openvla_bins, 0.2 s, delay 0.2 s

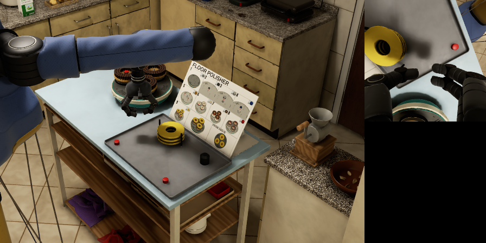R -191 -35 2228, -1 81 59, -99 5 -9, 26, tips 0 -25 159, 15 23 160, -15 23 160. Base. Camera 1393, 1 -81 -58

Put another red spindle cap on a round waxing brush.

141 154 104 129 146 141 43 128 128 128 128 128 128 128 128 128 128 128 128
